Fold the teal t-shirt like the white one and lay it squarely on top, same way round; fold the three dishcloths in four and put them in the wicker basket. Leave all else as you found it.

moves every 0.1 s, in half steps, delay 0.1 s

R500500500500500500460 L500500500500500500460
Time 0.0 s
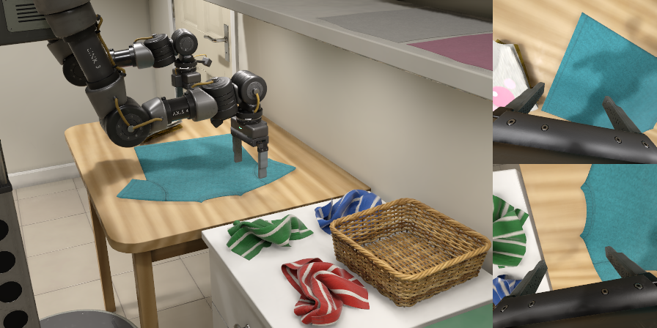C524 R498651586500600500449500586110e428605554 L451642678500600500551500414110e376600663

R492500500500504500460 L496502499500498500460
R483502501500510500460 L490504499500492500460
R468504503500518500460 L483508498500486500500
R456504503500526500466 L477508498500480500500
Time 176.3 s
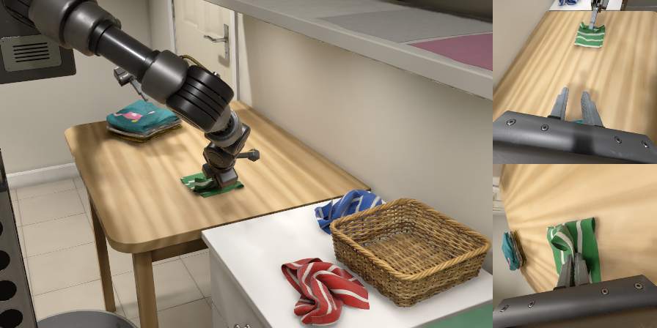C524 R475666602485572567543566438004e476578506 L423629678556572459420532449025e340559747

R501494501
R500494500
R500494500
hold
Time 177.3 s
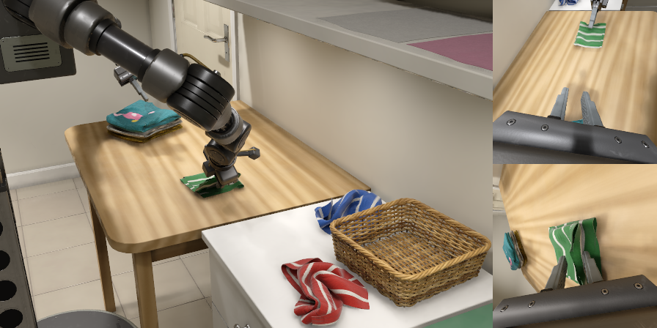C524 R476665602484572567542566438030e476577506 L423629678556572459420532449025e340559747

R519496465
R520490461499500499500e502476477
R516478471493502493500
R507466484485502489500
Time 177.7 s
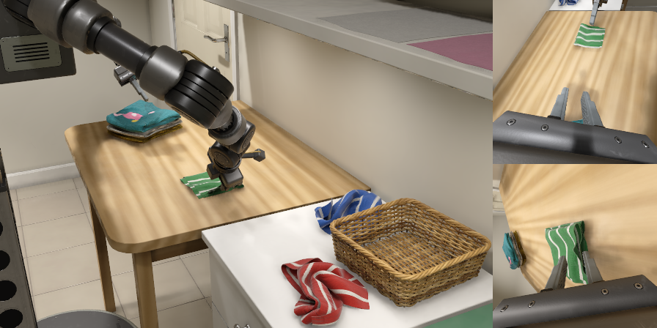C524 R479664595485573566543565438030e476574502 L423629678556572459420532449025e340559747

R501460496477502487500
R500458500475504485500
R500472503483502489500
R500488500
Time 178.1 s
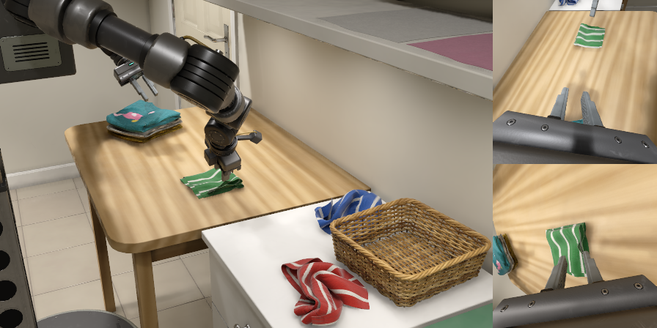C524 R480656594494583556547552428030e479567501 L423629678556572459420532449025e340559747

hold
hold
hold
R492492514490502493525
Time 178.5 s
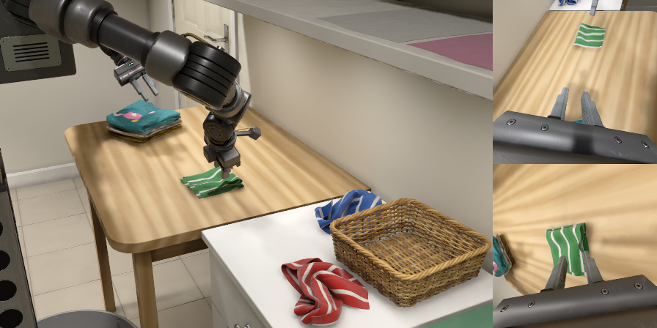C524 R480655594494584554547550428030e480566502 L423629678556572459420532449025e340559747

R484484529481504488500
R478480545475504485500
R472486551473504485500
R471490552474504484500
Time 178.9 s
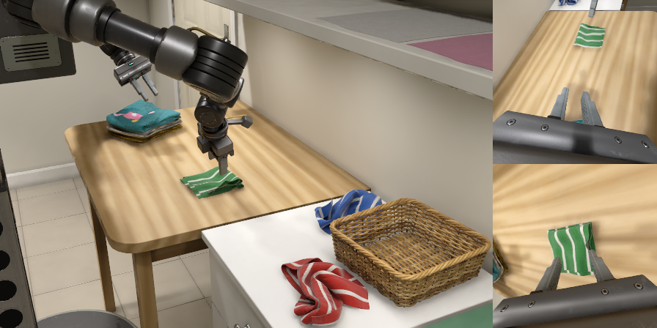C524 R476652600502590544549537421055e483565510 L423629678556572459420532449025e340559747

R473496549474504484500
R475504545474504484500
R476510543475504485500e502492639
R479514540478502485500
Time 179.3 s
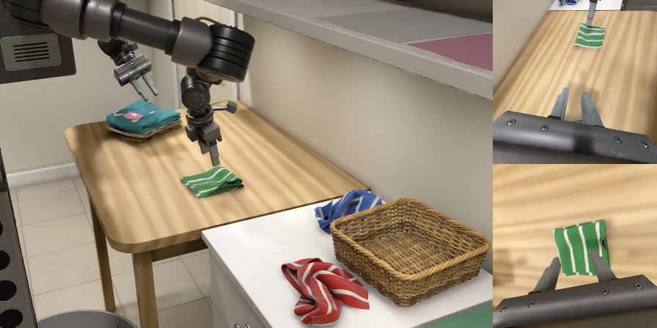C524 R471652609513595527549517415055e488564535 L423629678556572459420532449025e340559747

R480518536480502487500
R484518529483502489500
R488514522487502491500
R493508510
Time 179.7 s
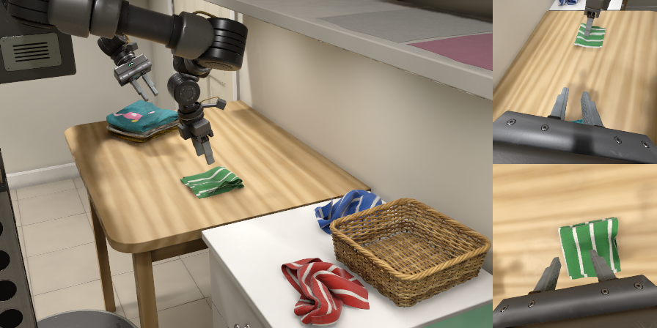C524 R467656616521597514549502413055e485564558 L423629678556572459420532449025e340559747

hold
hold
R500500500
hold
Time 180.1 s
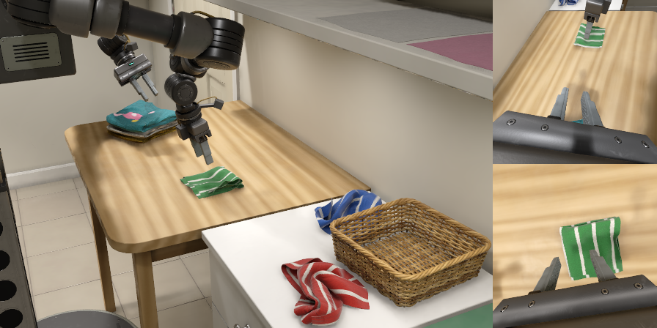C524 R467656617523597513549500413055e484565563 L423629678556572459420532449025e340559747

R499502501
R499508501497502500500
R496514502496502499500
R494520503494502497500
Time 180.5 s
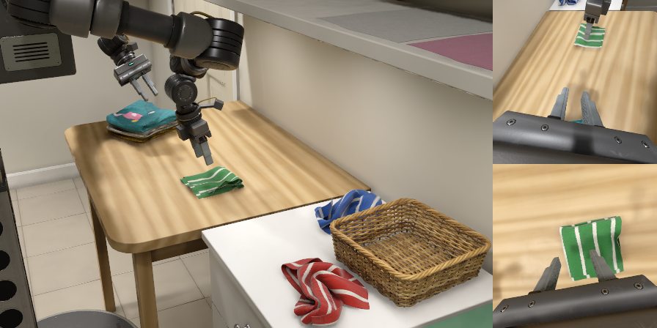C524 R467657618523597511548499412055e483565563 L423629678556572459420532449025e340559747

R494524503496504496500
R497526503494504495500
R497528503493504496500
R499530501494502497500
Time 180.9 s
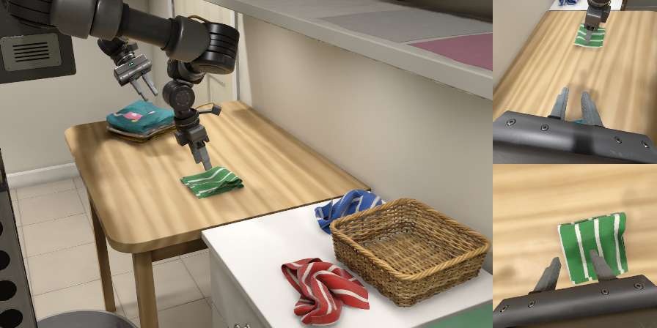C524 R466662618526596507546494411055e480568568 L423629678556572459420532449025e340559747

R497530500
R501526499
R501522499
R500518500
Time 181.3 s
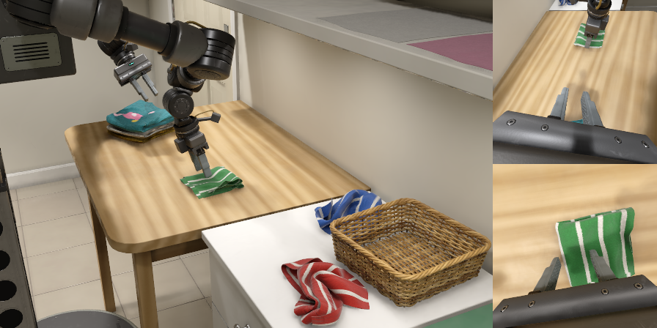C524 R466668618527596505545492411055e478572570 L423629678556572459420532449025e340559747

R500512500
R499506501
hold
hold
R501502496500500500488
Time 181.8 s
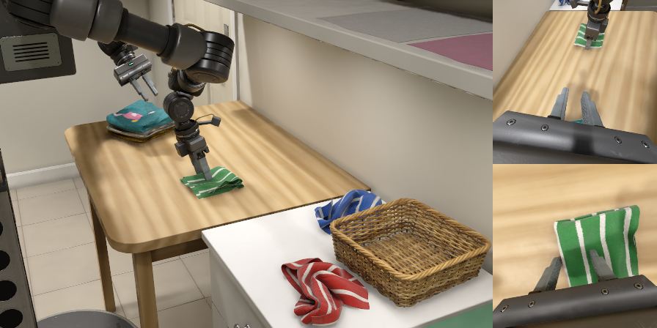C524 R466670618527596505545492411055e477573570 L423629678556572459420532449025e340559747

R503502494
hold
hold
R501502496499500499497
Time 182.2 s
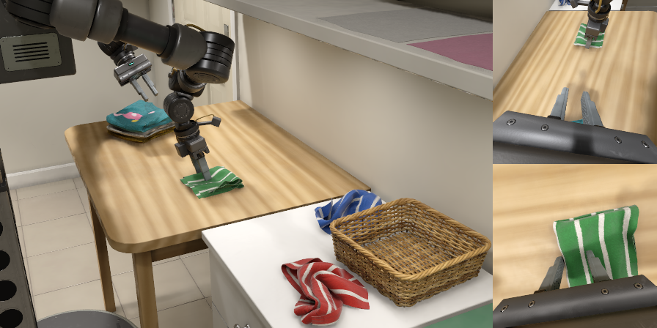C524 R466670618527596505545492411043e477574569 L423629678556572459420532449025e340559747

hold
R501502499
hold
hold
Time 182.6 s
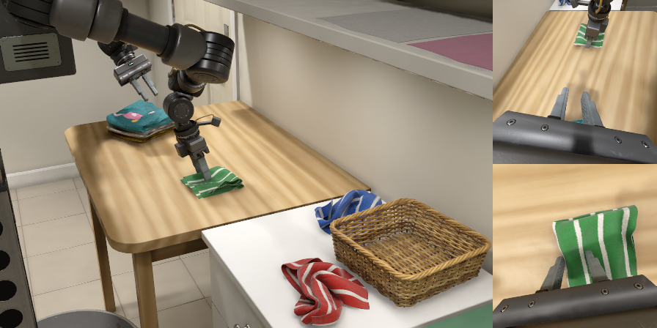C524 R466670618527596505545492411040e477574569 L423629678556572459420532449025e340559747

R503502497500500500490
R503502494
hold
hold
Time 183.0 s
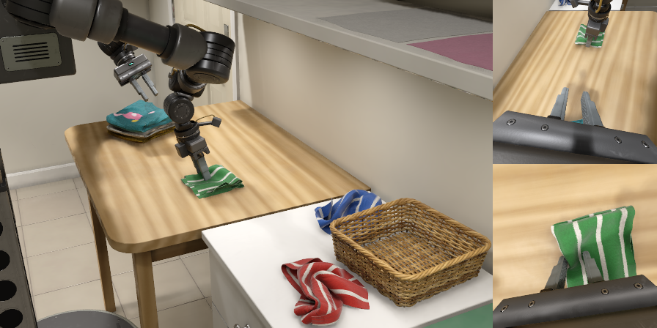C524 R466670617527596505545492411031e478574569 L423629678556572459420532449025e340559747

R501502499
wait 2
R504502496500500500490
R504502493500500500490
R504502493500500500490
R501502499500500500496
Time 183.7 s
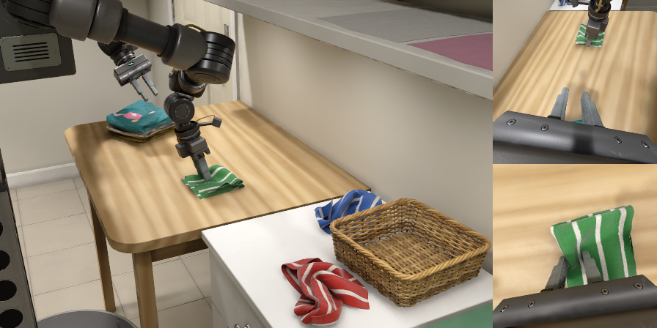C524 R467670616527596505545492411023e478573568 L423629678556572459420532449025e340559747

R500502500
hold
hold
hold
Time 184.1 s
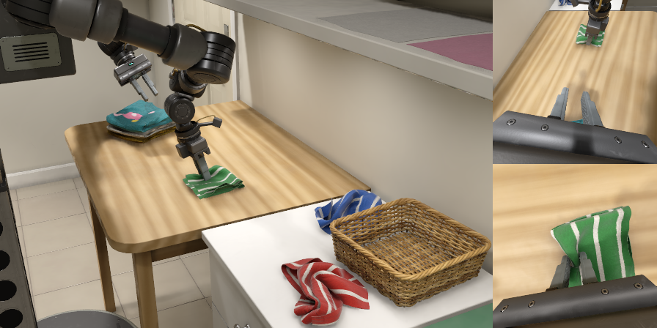C524 R467670616527596505545492411019e478573568 L423629678556572459420532449025e340559747

hold
R500502500500500500490
R503502497500500500490
R504502493500500500495
R504502493500500500495
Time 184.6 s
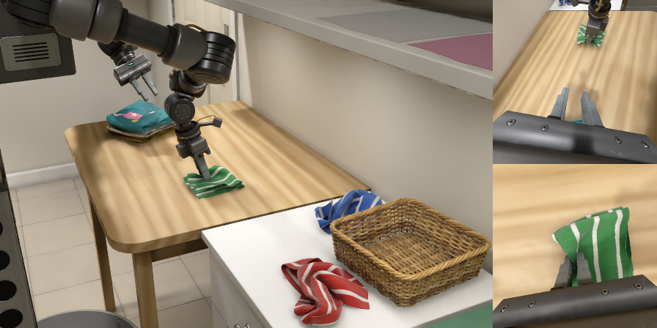C524 R467670616527596505545491411007e478573568 L423629678556572459420532449025e340559747

hold
hold
hold
R501490493506500500490 L503496500
R504474487510500498500 L504490501
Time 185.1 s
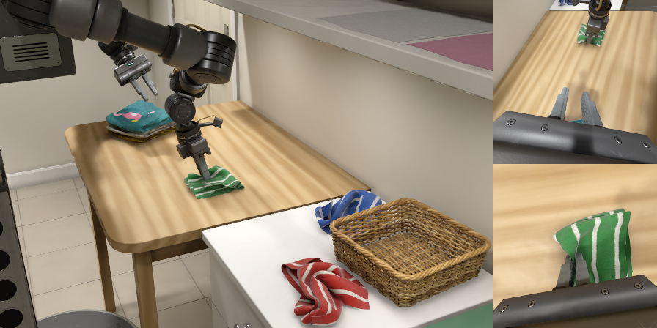C524 R467670615527596505545491411006e479573567 L423629678556572459420532449025e340559747

R505456480515500498500 L507482501
R506442476518498498500 L510478501
R509436470523498496500 L510476501
R514432467524498495500e531458417 L510476501
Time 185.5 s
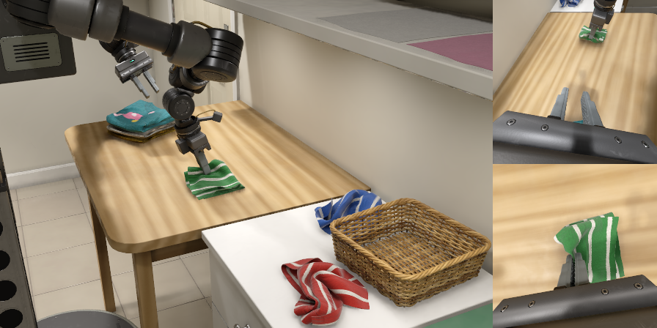C524 R468662612528595513546499411003e483569558 L424626679556572459420532449025e340557747

R517436464522498494500 L509478503
R523436461521498492500 L507482501
R528440458519500488500 L507484501
R534442455518500487500 L506484500
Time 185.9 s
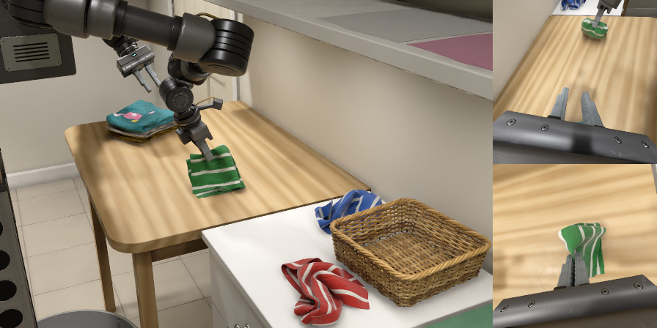C524 R472649605532590528547511412003e488562541 L426622679556572459420532449025e341555747

R538446453519500488500 L506486500
R541448450519500488500 L506486500e507486504
R543450447519500488500 L506486500
R545452446518498487500 L506488500
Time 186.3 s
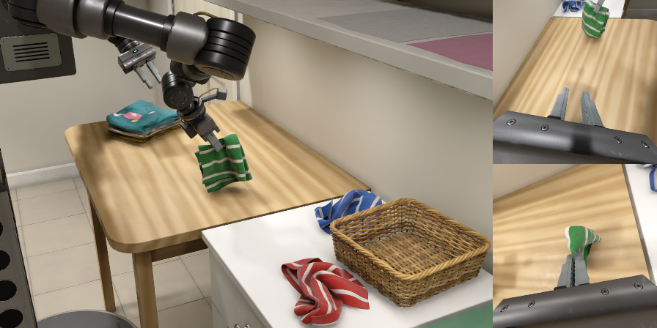C524 R479638595540583539548517414003e487558517 L427619679556572459420532449025e343554748

R548454446516500485500 L503490500
R544460450514500485500 L503488503
R529474469508500491500
hold
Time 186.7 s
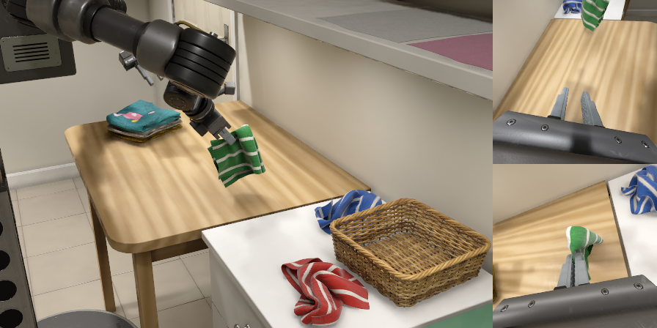C524 R488629584547575547550522416003e477558490 L428617679556572459420532449025e343552748

hold
R500502503
hold
hold
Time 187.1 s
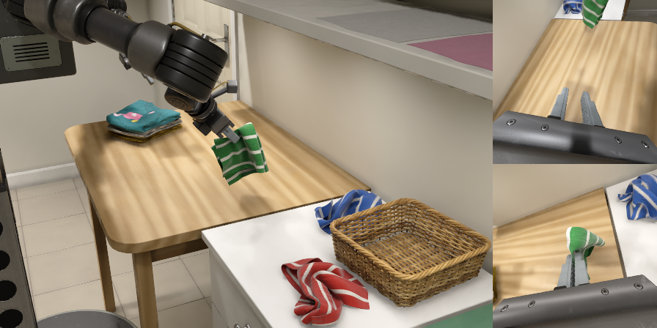C524 R490628583548573548550522416003e475557487 L428617680556572459420532449025e343552748

hold
R499500499 L500500497
R499500499
L499500499
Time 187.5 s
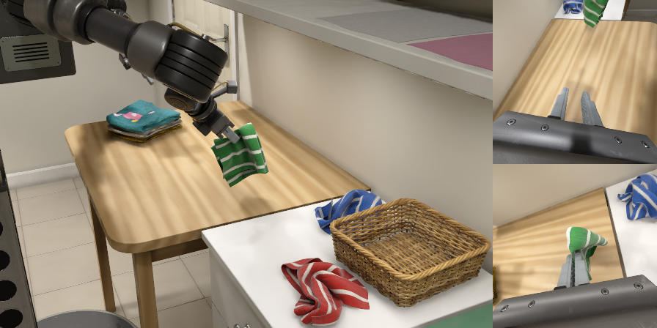C524 R490628583548573548550522416003e475558487 L428616679556572459420533449025e344552748

hold
hold
hold
hold
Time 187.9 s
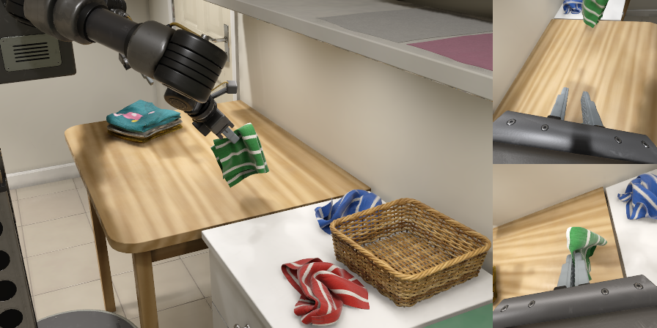C524 R489628583548573548550522416003e475558486 L428616679556572459420532449025e344552748

hold
hold
hold
hold
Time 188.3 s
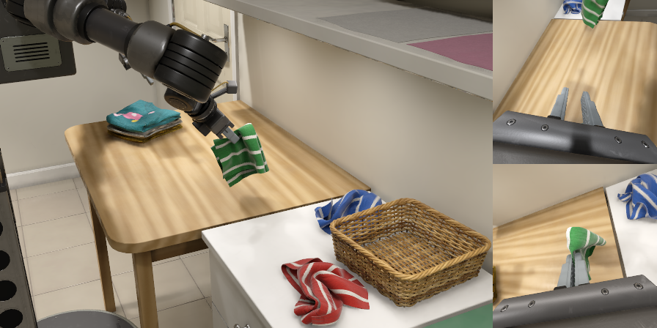C524 R489628583548573548550522416003e475558486 L428616679556572459420532449025e344552748

hold
hold
hold
hold
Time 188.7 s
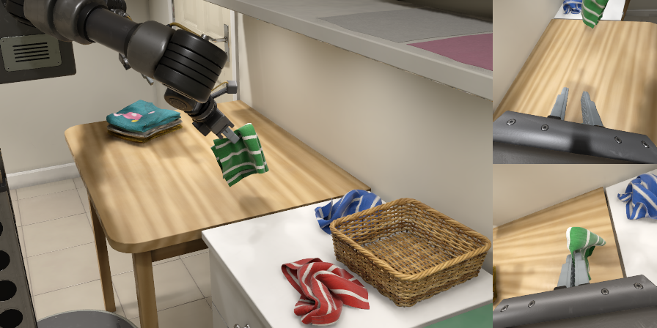C524 R489628583548573548550522416003e475558486 L428616679556572459420532449025e344552748

hold
hold
R510494490503506500500 L500498500
R520488478506510500500
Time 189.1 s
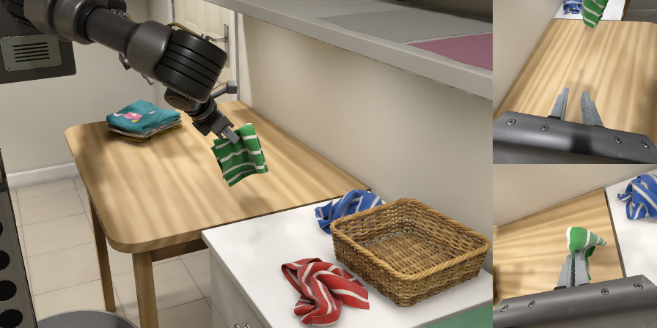C524 R489628583548573548550522416003e475558486 L428616679556572459420532449025e344552748

R531480464508516500500 L500496500
R539476455510520501500e477476460 L501494499
R548474446511524500500e474472457 L501494499
R553474443511528500500 L503494500
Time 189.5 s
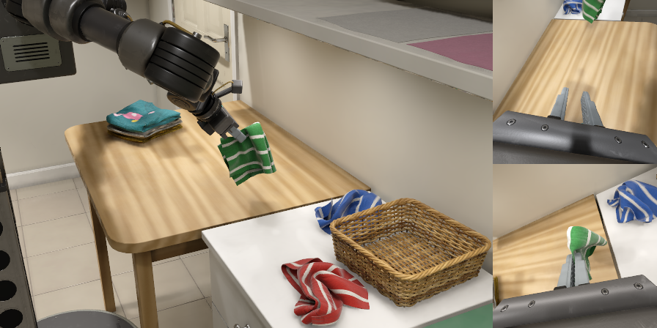C524 R495625576553571547542526413003e471555480 L428616679556572459420532449025e344552748

R555474441511528500500 L501494501
R556472443513528501500 L501494501
R553476443513528501500 L501494501
R555478441513528501500 L501494501
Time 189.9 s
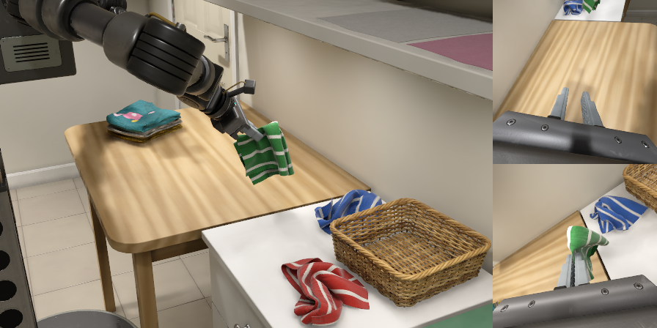C524 R506620565561568542525533409003e466550472 L429615679556572459420532449025e344551748

R555482441511528500500 L500494500
R557484441511528500500 L500496500
R556486443514528502500 L503496500
R557488441517526502500 L503496500
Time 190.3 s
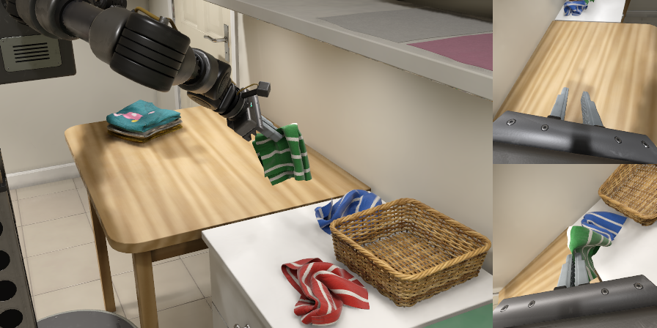C524 R517616553568565535507541409003e461547467 L429614679556572459420532449025e344551748

R559488443517526502500 L503494500
R559490443519526504500 L500494500
R560488444520526502500 L500494500
R557490444520526502500 L501494501
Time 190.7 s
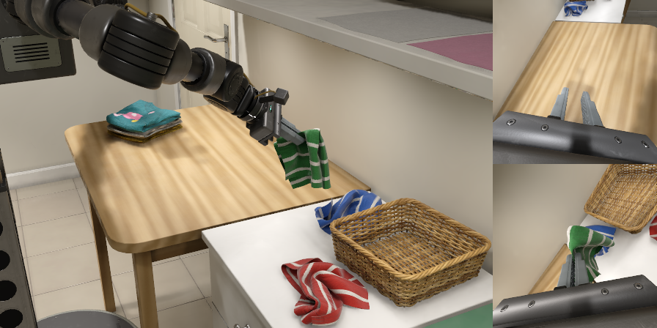C524 R529614542572562530490552415003e457545464 L429613679556572459420532449025e344550749

R559492443520526502500
R559492443519526504500e500488497 L501496499
R557494441519524504500 L501496499
R555494441520524502500 L501494501
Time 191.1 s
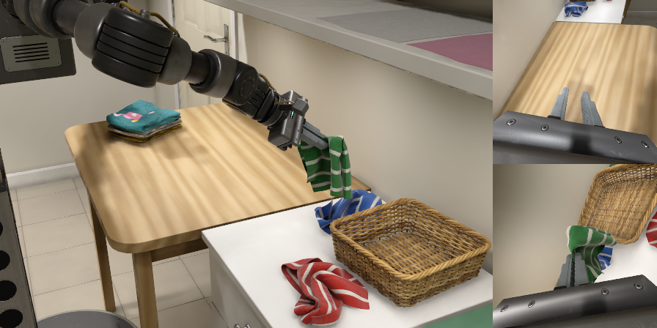C524 R540612530576560525475562426003e456544462 L429612679556572459420532449025e345550749

R550500440519522504500 L501496501
R549498436517520505500 L501496501
R549498436516516507500 L501496499
R547498437516514507500 L501494501
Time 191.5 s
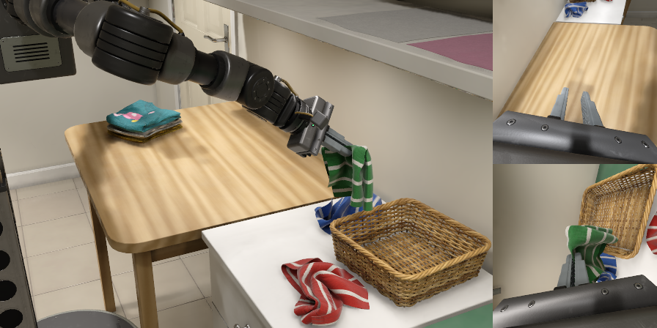C524 R551612518578559521463570439003e456543462 L430611680556572459420532449025e345549749

R546500436514514505500
R546500436514514505500 L501496501
R542500438513512507500 L503496500
R536500444513512507500 L503496500
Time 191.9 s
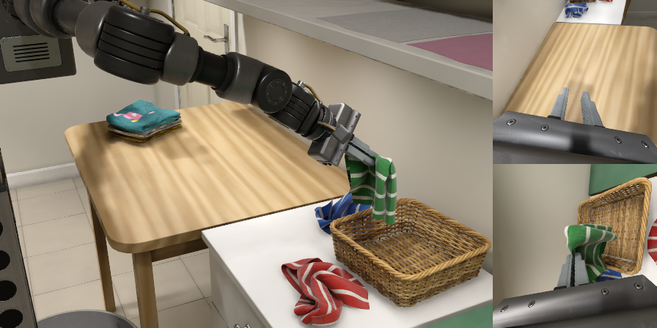C524 R561611505577560520455574451003e457543463 L430610680556572459420532449025e345549749

R529500454512510505500
R523498467509508503500 L501498501
R512498481
hold
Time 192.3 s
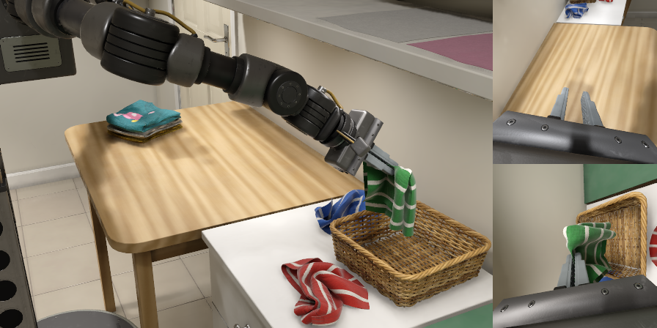C524 R567612496576561520449576460003e458544464 L431609680556572459420532449025e345549749

hold
hold
hold
hold
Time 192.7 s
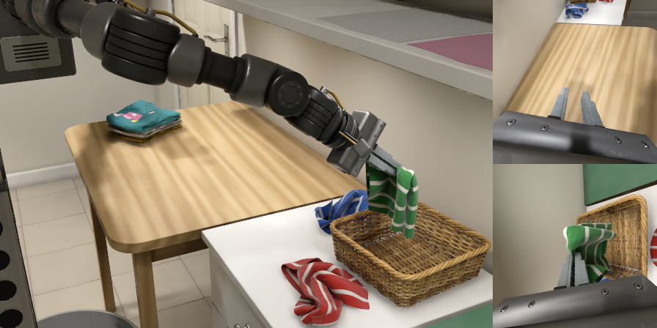C524 R567611495577561519449576461003e459544465 L431609680556572459420532449025e345549749

R500498500
L500500503
hold
hold
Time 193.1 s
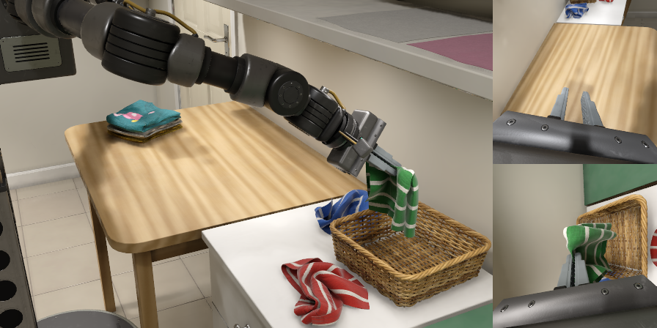C524 R567611495577561519449576461003e459544465 L431609680556572459420532449025e345549749

L500500500
hold
hold
L500504500
R500498500e500502500 L500510500e500508500
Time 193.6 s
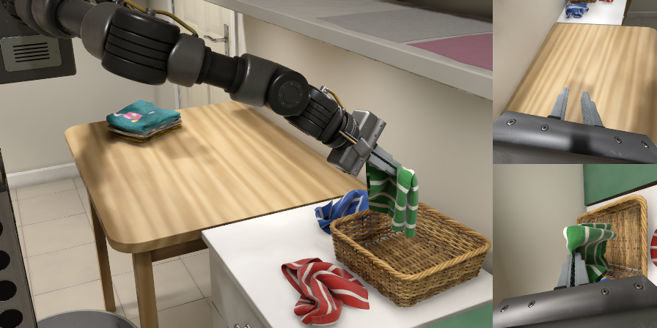C524 R567611495577561519449576461003e459544465 L431609680556572459420532449025e345549749

Re499506499 L500516500e500516500
Re497512497 L500522500e499522501
Re494518495 L500528500e499528501
Re494522495 L500532500e499532501
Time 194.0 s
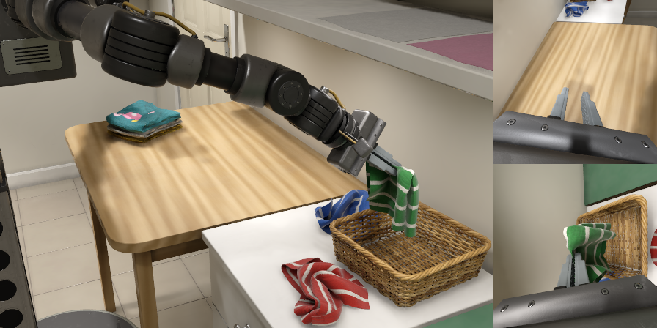C524 R567611495577561519449576461003e458545464 L431612680556572459420532449025e345551749

Re494524495 L500536500e499536501
Re496524496 L500540500e500538500
Re496524496 L500542500e500538500
Re496524496 L499538501e499536501
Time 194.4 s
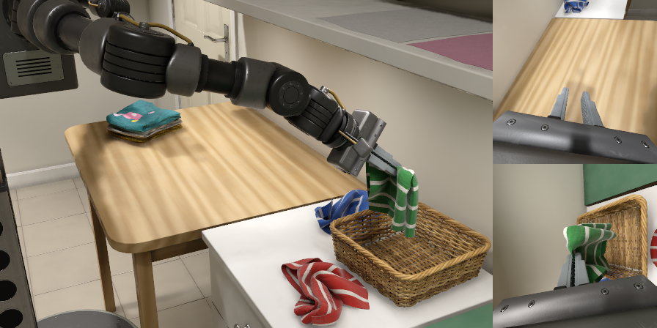C524 R567611495577561519449576461003e457550463 L431620680556572459420532449025e345558749

Re496528496 L497540500e499540501
R500498500501500501500e496534496 L499542499e499544501
Re497534497 L500544500e500544500
R500500500e497532497 L500542500e500542500
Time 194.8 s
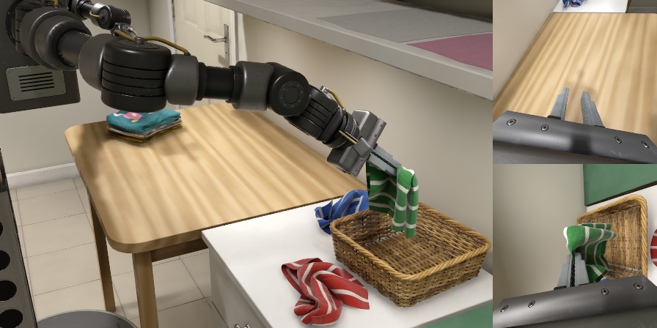C524 R568611495577561519449576461003e456555462 L431628680556572459420532449025e345567749

Re497532497 L500540500e500540500
Re499530499 L500536500e500538500
R500500500e499528499 L500530500e499534501
Re500526500 L500526500e501530501
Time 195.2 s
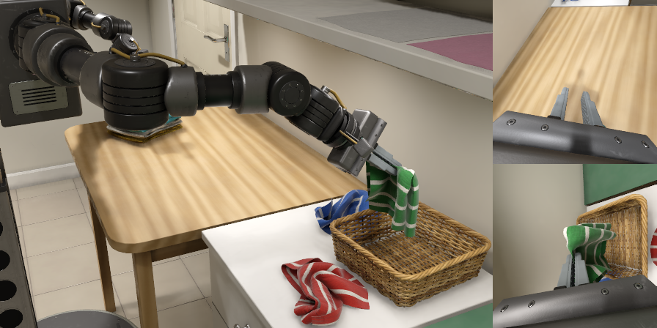C524 R567611495576562520448576461003e455562461 L431636680556572459420532449025e345575749

Re500522500 L500520500e501522501
R499500501 L500512500e499516501
Le497510500
hold
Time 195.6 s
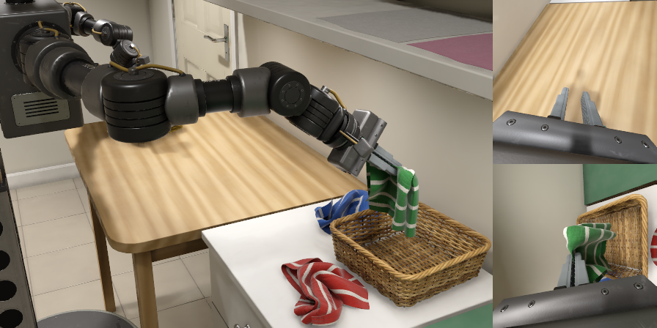C524 R568611495576562520449576461003e455566461 L431640680556572459420533449025e345579749

L499502501
hold
L500502500
hold
